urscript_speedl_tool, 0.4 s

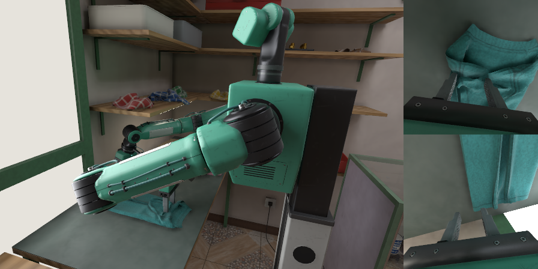R -364 504 997, -27 96 2, -34 -8 -94, 40. L -111 568 840, 0 100 0, -27 0 -96, 55. Base. Camera 1387, 1 28 96, 100 -5 0

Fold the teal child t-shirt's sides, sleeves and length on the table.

speedl(in_tool([0.000, 0.000, 0.000, 0.00, 0.00, 0.00]), a=5) # right
rq_move(162) # right
speedl(in_tool([0.000, 0.003, -0.059, 0.00, 0.00, 0.00]), a=5) # left
rq_move(141) # left
set_base([0.000, 0.000, 0.000])
